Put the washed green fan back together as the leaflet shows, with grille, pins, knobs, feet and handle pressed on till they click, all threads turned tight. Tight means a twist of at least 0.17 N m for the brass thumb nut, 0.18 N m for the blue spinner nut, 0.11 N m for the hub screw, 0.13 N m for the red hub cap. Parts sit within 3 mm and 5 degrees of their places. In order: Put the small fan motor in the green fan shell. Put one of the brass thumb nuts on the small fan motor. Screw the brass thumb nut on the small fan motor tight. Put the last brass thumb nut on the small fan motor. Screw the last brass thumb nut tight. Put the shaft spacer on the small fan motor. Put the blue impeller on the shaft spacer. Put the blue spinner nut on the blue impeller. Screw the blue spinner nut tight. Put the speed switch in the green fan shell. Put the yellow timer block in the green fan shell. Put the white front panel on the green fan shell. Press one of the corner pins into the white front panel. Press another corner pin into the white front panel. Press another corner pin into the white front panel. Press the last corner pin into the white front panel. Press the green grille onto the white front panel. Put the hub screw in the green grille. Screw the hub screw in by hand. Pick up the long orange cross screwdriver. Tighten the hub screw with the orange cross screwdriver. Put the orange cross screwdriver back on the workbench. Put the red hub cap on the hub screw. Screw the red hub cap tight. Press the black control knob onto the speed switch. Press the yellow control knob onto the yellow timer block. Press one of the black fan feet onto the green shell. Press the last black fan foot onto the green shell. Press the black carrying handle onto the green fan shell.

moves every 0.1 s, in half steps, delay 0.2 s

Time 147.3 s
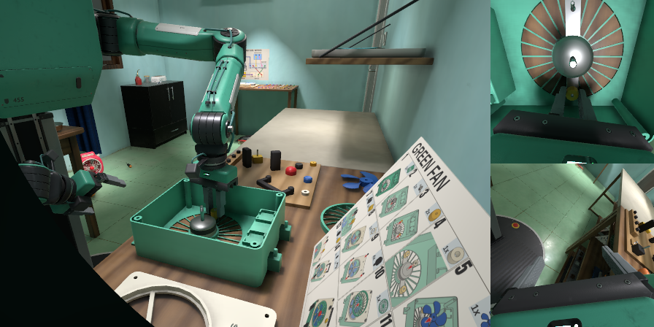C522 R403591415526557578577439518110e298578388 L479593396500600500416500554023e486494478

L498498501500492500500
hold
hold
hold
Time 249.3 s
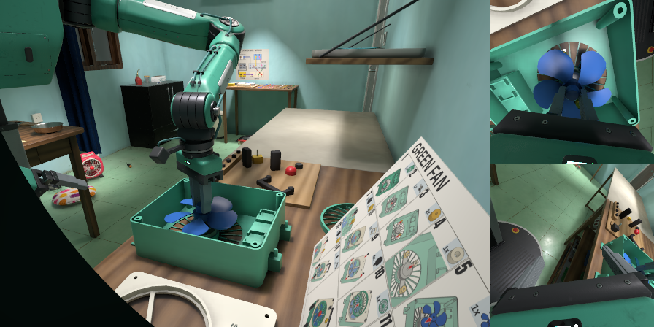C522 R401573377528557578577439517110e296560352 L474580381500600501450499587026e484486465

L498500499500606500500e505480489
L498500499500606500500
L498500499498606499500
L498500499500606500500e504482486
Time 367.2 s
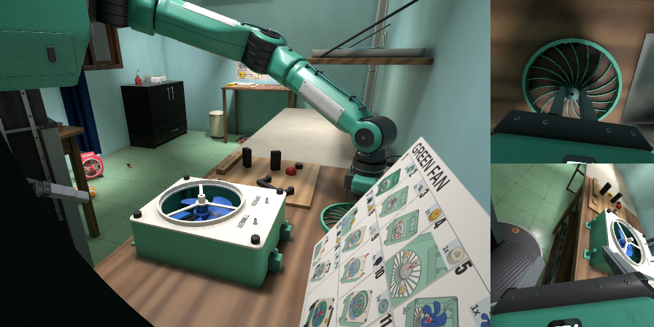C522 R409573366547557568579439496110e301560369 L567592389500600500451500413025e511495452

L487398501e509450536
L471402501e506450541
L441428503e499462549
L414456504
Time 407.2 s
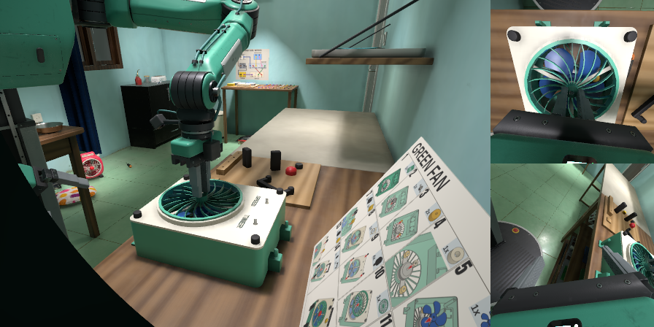C522 R401573380535557574579439509110e294560366 L474570381500600500521500598018e494477463

L498498499500394500500
L498498501500394500500e497516505
L498498499500394500500
L498498499500394500500
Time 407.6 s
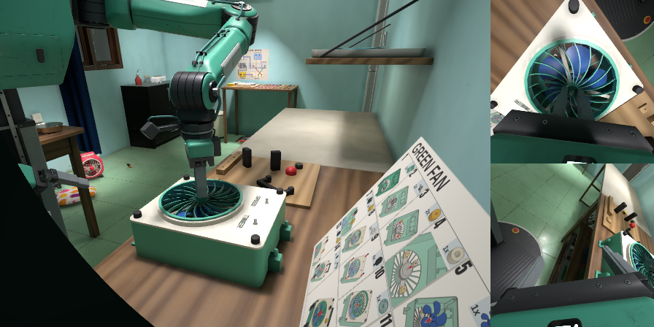C522 R401573380535557574579439509110e294560366 L474570381499600500445500584018e493481465

L498498499500392500500e497518505
L498498499500392500500
L498498499500394500500
L498498501500394500500e497516505
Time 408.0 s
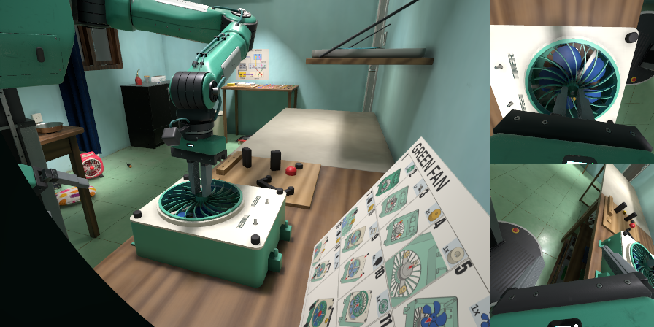C522 R401573380535557574579439509110e294560366 L474570381500600500404500529018e493484467

L498498501500394500500
L498498499500392500500
L498498499500392500500e495520505
L498498499500394500500
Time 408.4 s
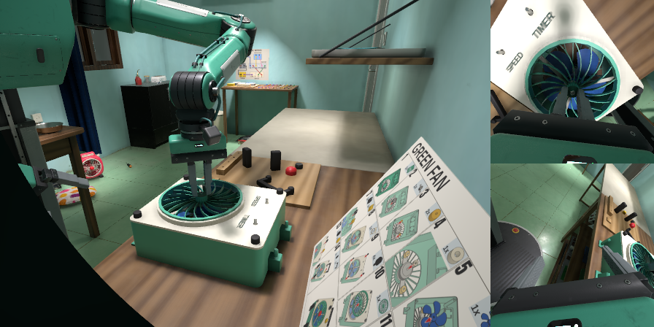C522 R401573380535557574579439509110e294560366 L474570381500600500412500453018e492489468

L498498501500394500500
L498500501500394500500e494518507
L498498499498394499500
L498498499498394499500
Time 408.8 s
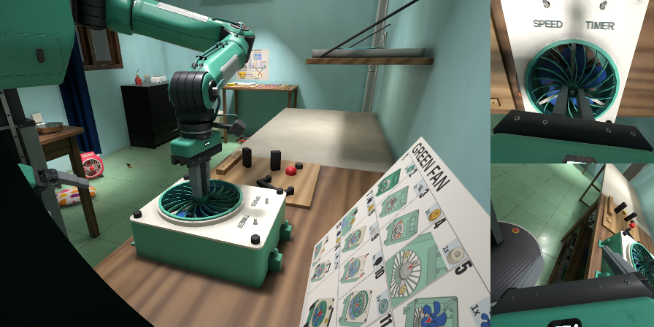C522 R401573380535557574579439509110e294560366 L474570381500600500481500402018e490493470

L498500501500392500500e495520505
L498498501500392500500
L498496499500394500500
L498498499500418500500e495512503
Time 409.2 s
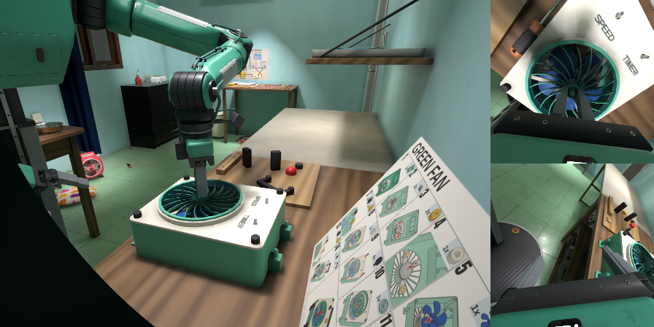C522 R401573380535557574579439509110e294560366 L474570381501600500548500412018e489497471

L498500499500458500500
L498498499
hold
L498498499500502500482
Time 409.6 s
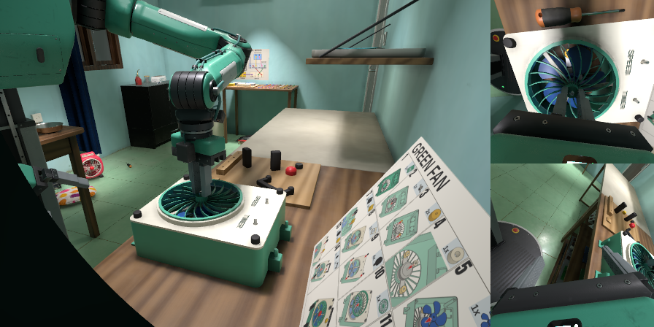C522 R401573380535557574579439509110e294560366 L474570381500600500583500445018e488499471

hold
hold
hold
L498498499500524500500
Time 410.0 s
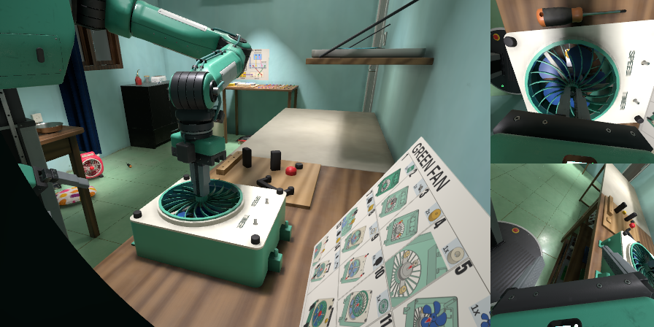C522 R401573380535557574579439509110e294560366 L474570381500600501583500444008e488499471

L498498499498566499500
L498498499498596499500
L498498499501606498500e508480494
L498498501501606498500
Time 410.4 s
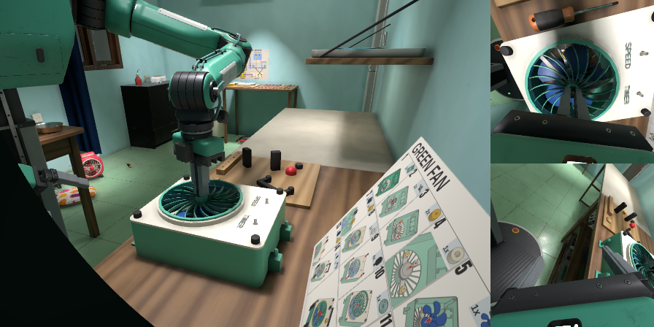C522 R401573380535557574579439509110e294560366 L474570381500600500554500416008e489497471

L498498501500606500500e508476492
L498498501500606500500
L498498499501606498500
L496498499501606498500e506480491
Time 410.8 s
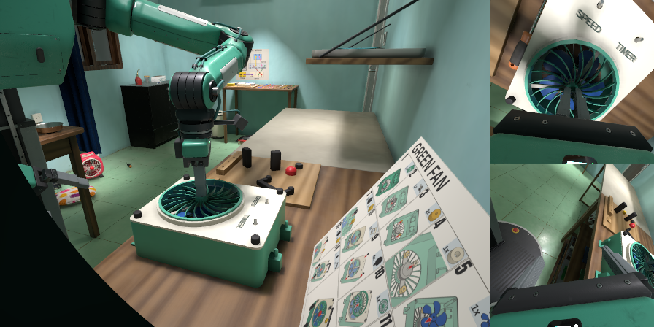C522 R401573380535557574579439509110e294560366 L474570381500600500488500401008e490492470

L496498499500608500500
L498498499500608500500
L498498501501606498500e506478491
L498498501501606498500
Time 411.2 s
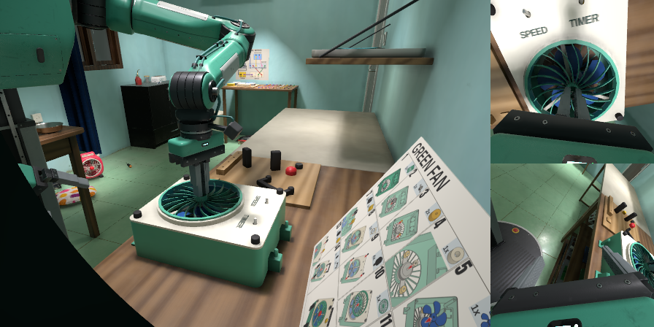C522 R401573380535557574579439509110e294560366 L474570381500600499421499439008e492489468

L498498499500606500500
L498498499500606500500e505478489
L498498499501608498500
L498498499501608498500
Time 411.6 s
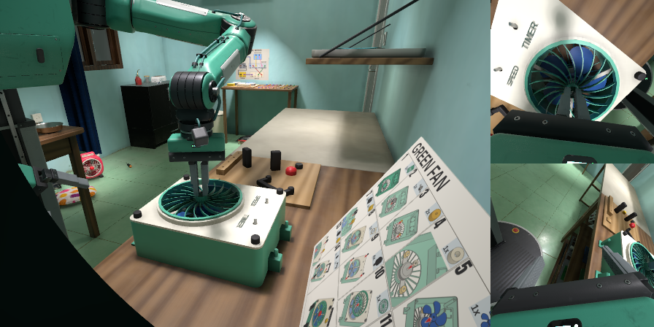C522 R401573380535557574579439509110e294560366 L474570381499600499403499522008e493484467

L498498499501606498500
L498498499500606500500
L498498499500608500500e505480491
L499498502500608500500
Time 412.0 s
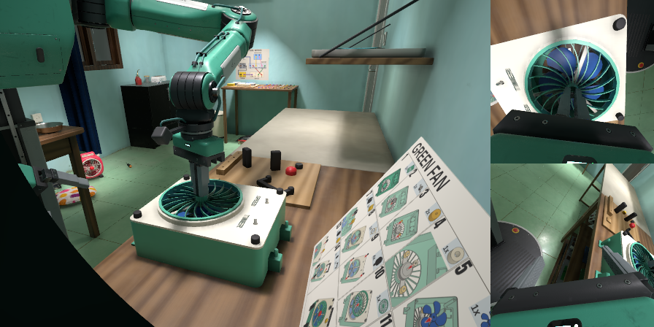C522 R401573380535557574579439509110e294560366 L474570381499600500439500580008e493481465

L499498502501606498500
L500498500499606498500e503482490
L500498500498606499500
L498498499500608500500
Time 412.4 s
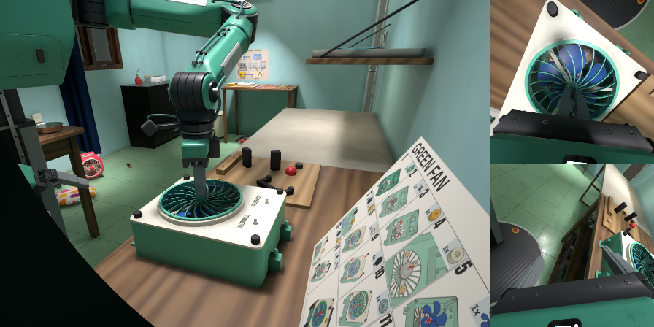C522 R401573380535557574579439509110e294560366 L474570381500600501514499599008e494477463

L498498499501606498500e503482490
L498498499501608498500
L498498499500608500500
L498498499500582500500
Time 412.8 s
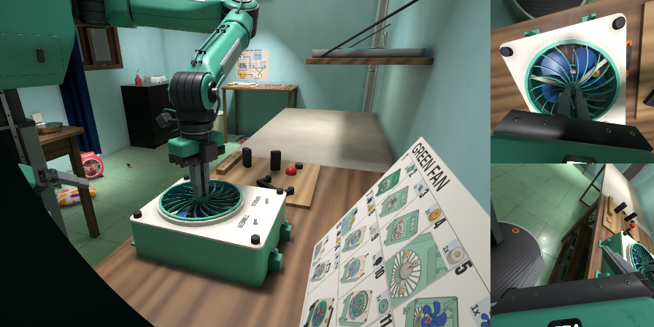C522 R401573380535557574579439509110e294560366 L474570381500600501580500560008e495473461

L498498499500540500500e502488494
hold
L498498499500502500500
hold
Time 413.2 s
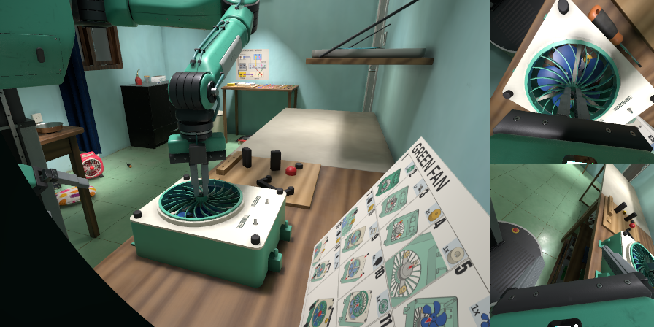C522 R401573380535557574579439509110e294560366 L474570381500600501599500516008e495471460

hold
L498498499500500500510
hold
hold
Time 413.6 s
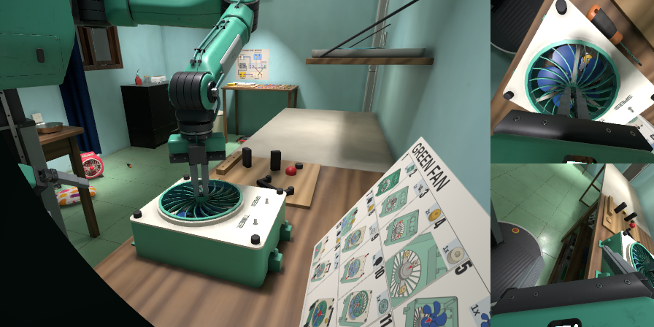C522 R401573380535557574579439509110e294560366 L474570381500600501599500516008e495471460

hold
L498490506
L498478514
L499474529499490502521
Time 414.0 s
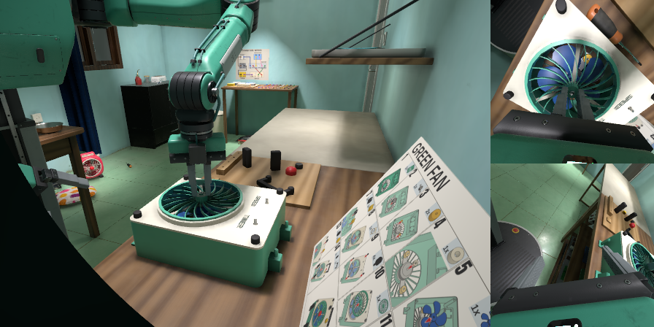C522 R401573380535557574579439509110e294560366 L474569382500600501599500515018e495471460

L501482544499474504500
L501494552498462508500
L501502552495458509500
L501504552495458509500
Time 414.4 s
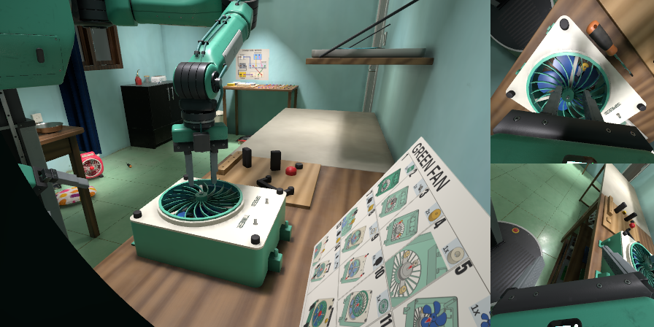C522 R401573380535557575579439509110e294560366 L475566390497600499595503532039e494470471

L501504550496460507500
L501504550496460507500
L499504549496458507500
L499504549494458507500e478498567
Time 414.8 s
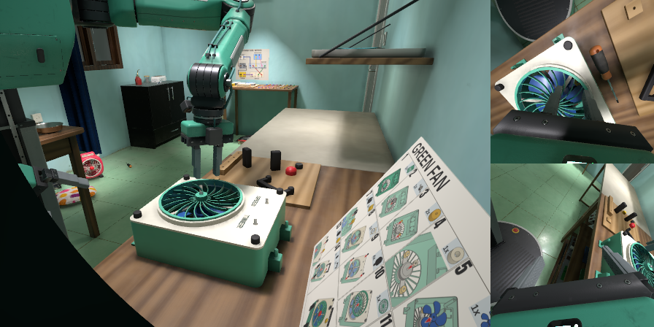C522 R401573380535557574579439509110e294560366 L475568400492599494581510558039e491472486

L501504550494460507500
L503504551494460507500
L504506549492458506500
L502510548491458504500
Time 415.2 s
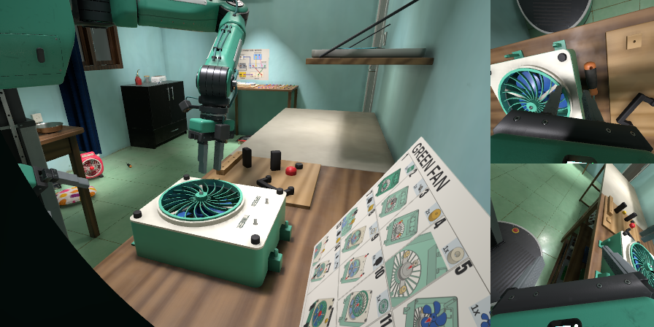C522 R401573380535557574579439509110e294560365 L476569411489599487558517579039e485472501

L502514546493458504500
L500522537495466503500
L502534525496480501500
L498532514
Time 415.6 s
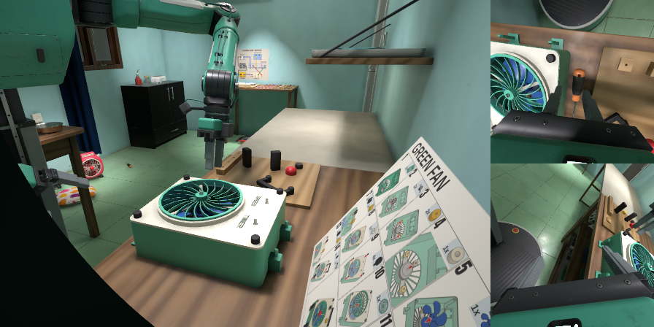C522 R401573380535557574579439509110e294560365 L477573421492597478531523592039e478473513

L498518506500498500500
L498504501
hold
hold
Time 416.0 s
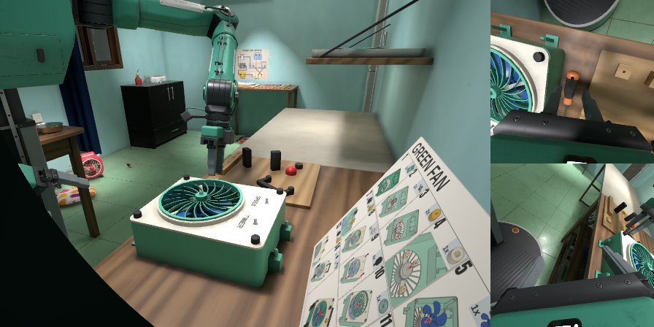C522 R401573380535557574579439509110e294560365 L477577423492597477529524593039e477475514

L497508497502500499505
L495522495505502497500
L492538490510502494500
L492546490512502495500e526522449
L493552488509502496500e524524450
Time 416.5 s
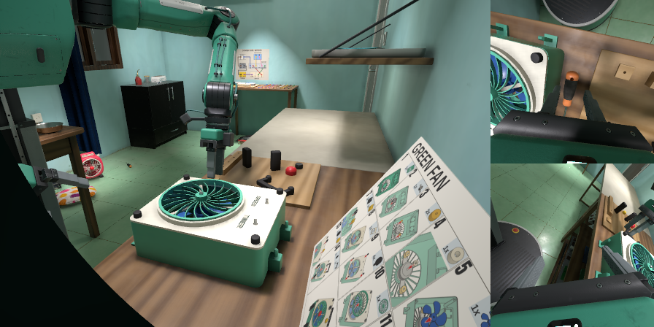C522 R401573380535557574579439509110e294560365 L476582422494598481530520593044e480477510

L496550491e517522461
L496542493
L497528495
L495514497
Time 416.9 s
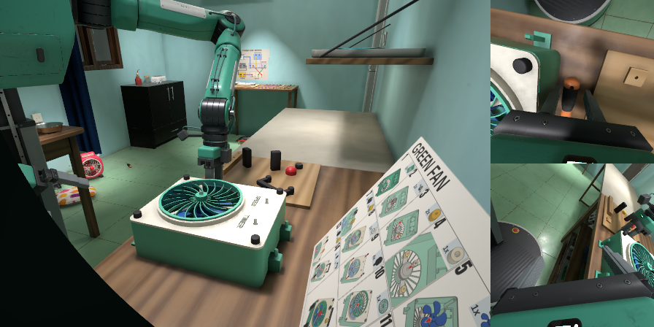C522 R401573380535557574579439509110e294560365 L476593420495599485531516594044e484481501

hold
hold
hold
L500500500
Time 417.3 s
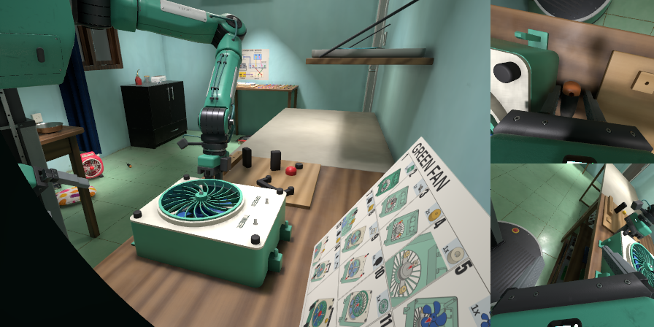C522 R401573380535557574579439509110e294560365 L475595419495599485531516594044e484483500

L500502500
L498504499
L496504499
L498506499
L498506501
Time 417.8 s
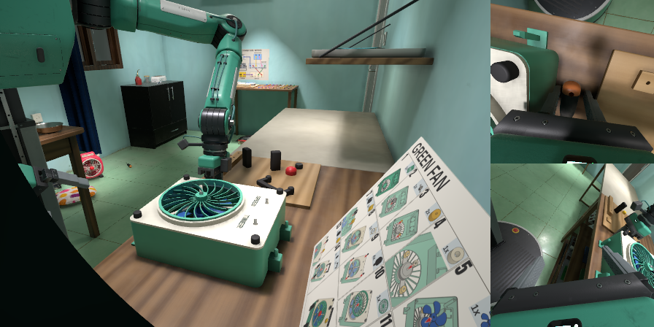C522 R401573380535557574579439509110e294560365 L476596419495599485531516594044e484483499

L498498499
hold
hold
hold
hold
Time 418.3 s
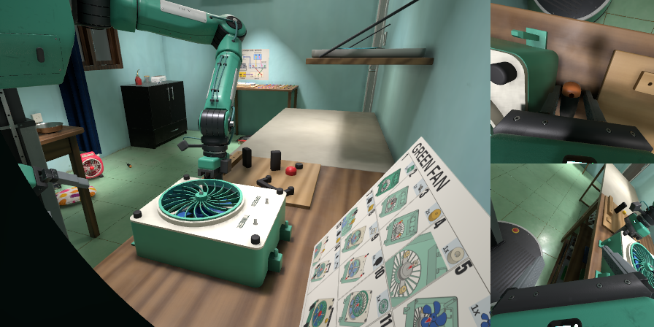C522 R401573380535557574579439509110e294560365 L476596419495599485531516594044e484483499

hold
L498498501
L498496501
L498496501499498498497
L498496499
hold
L497498497500500500497
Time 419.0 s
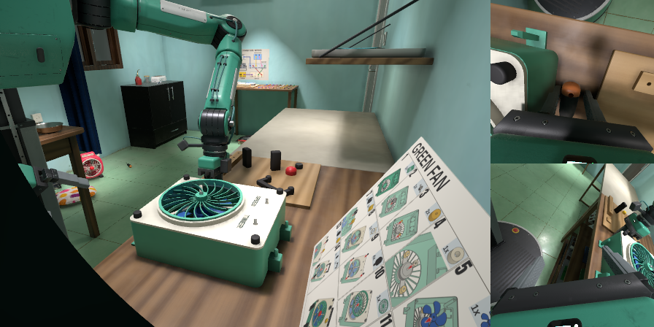C522 R401573380535557574579439509110e294560365 L476596420496599485530516594041e484483500

hold
L498498499500500500497
hold
L498496501500500500497
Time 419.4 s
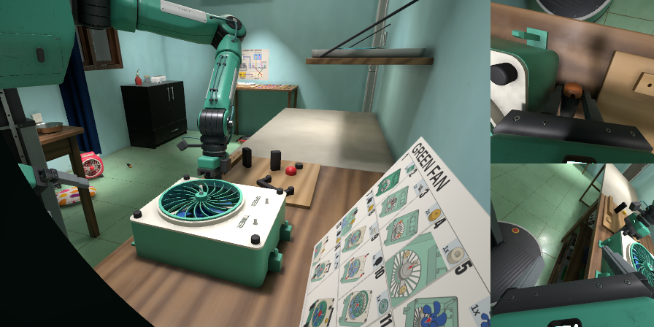C522 R401573380535557574579439509110e294560365 L476596419496599484530516594035e484483500

hold
L498498499500500500497
hold
hold
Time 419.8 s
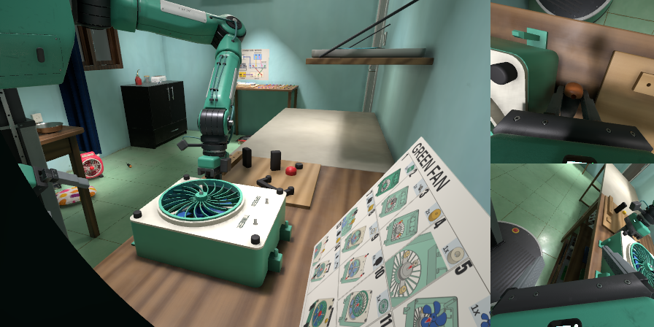C522 R401573380535557574579439509110e294560365 L476596420496599484530516594032e484483500

L498498499500500500496
L498498499500500500509
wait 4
L498494499
L499486502502500501500
L501476502
L501470502
L506464502499500498500
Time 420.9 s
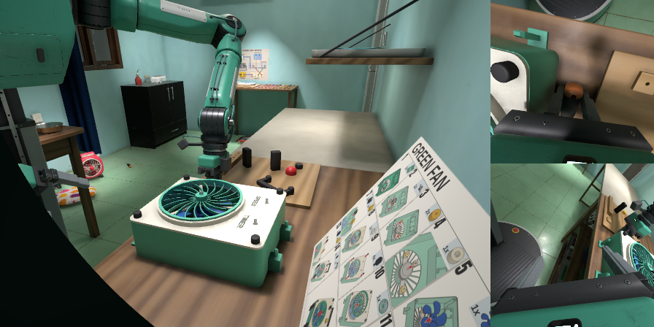C522 R401573380535557574579439509110e294560365 L476593420495599485530516594032e484482501

L510460503498498493500
L512460503496498484500
L512462501492496475500
L513462499491496473500
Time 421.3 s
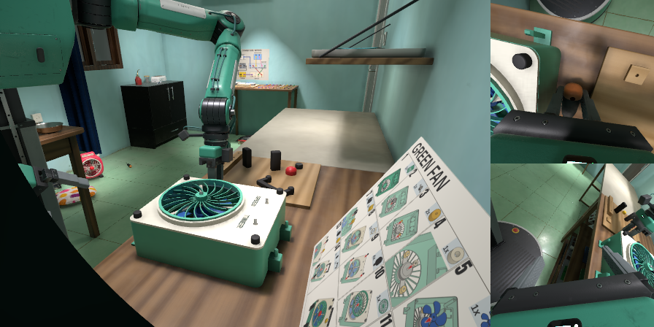C522 R401573380535557574579439509110e294560365 L478586420501599483530516594032e482479506

L515464500491494473500
L517464498491494471500
L519466499491496471500
L519466497491496471500
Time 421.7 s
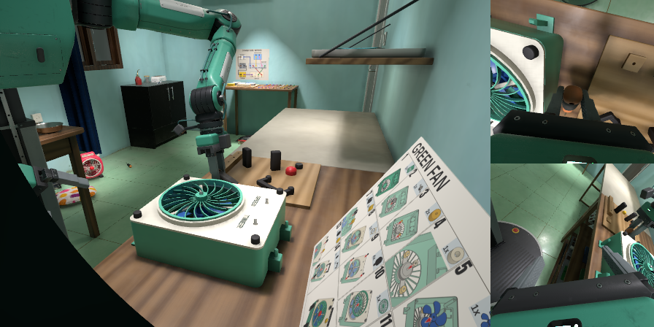C522 R401573380535557574579439509110e294560365 L482578420522595477530516594032e478478512

L521466497489496470500
L521466497489496472500
L519470497491496473500
L515476498493496480500
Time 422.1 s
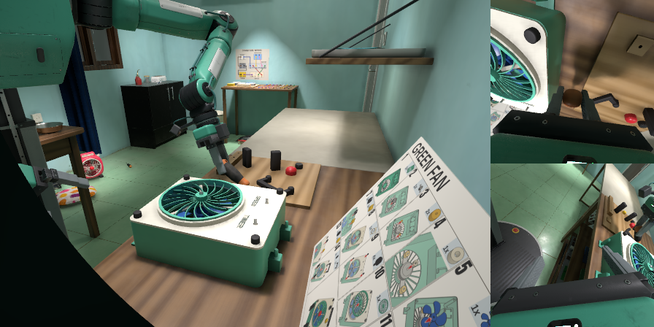C522 R401573380535557574579439509110e294560365 L487572420541587472531516594032e476479515

L509486498495496486500
L502492499
L499496498
hold
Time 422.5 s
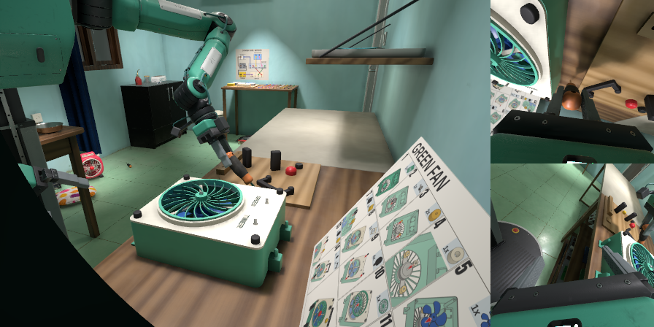C522 R401573380535557574579439509110e294560365 L489569420551581470530516594032e475480516

hold
L498496499500500500490
hold
hold
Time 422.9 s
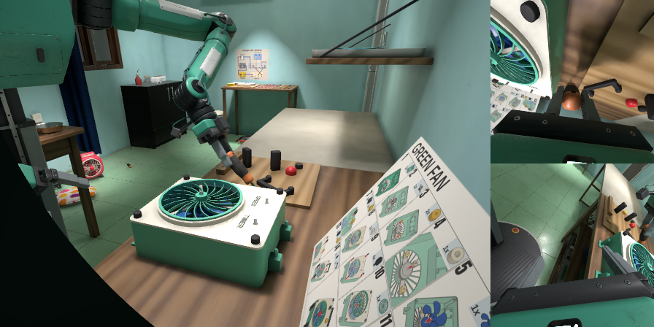C522 R401573380535557574579439509110e294560365 L489568419551581470530516594031e475479516

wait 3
L496480501
L496456501
L498428499
L499406498e487460526
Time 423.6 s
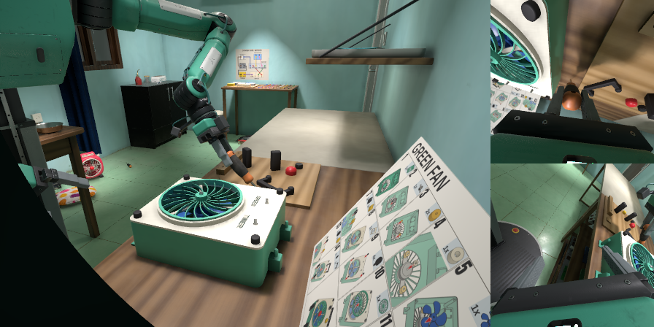C522 R401573380535557574579439509110e294560365 L489566420551581470530516594031e474478518

L494396490
L492400483
L491428479503488503500
L493458481504472507500
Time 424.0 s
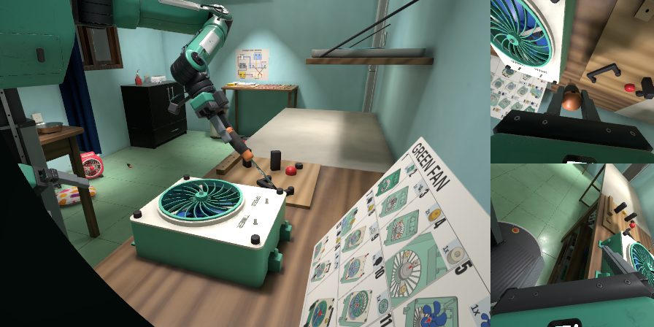C522 R401573380535557574579439509110e294560365 L489547418550581470530516594031e472471522

L493476481503464511500
L492482483503464513500
L490484485503464513500
L488486484503462513500
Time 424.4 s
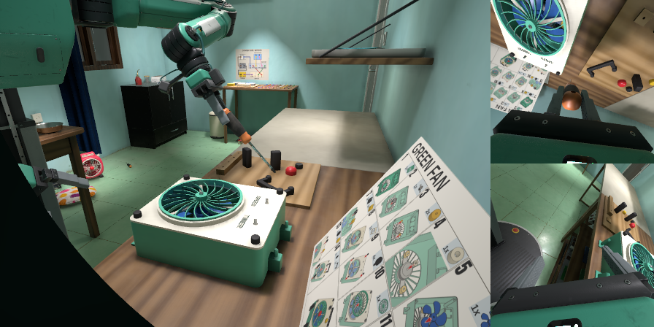C522 R401573380535557574579439509110e294560365 L488538415550585482510515598031e479470511

L488488482500462515500
L489490480500462515500e527492447
L489490480498462514500
L487488480499462512500
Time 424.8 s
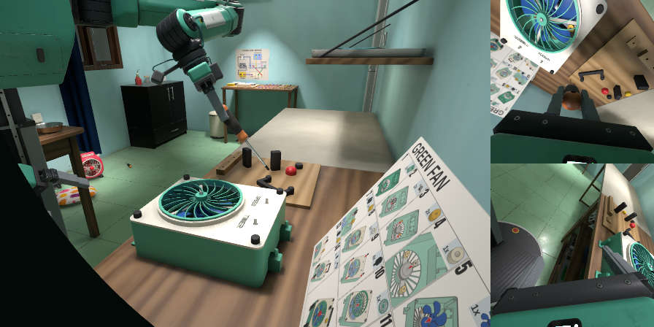C522 R401573380535557574579439509110e294560365 L486536411543590496480514597031e486469500

L486488482497462512500
L487488480496464514500
L487488480494464513500
L487488478494462513500
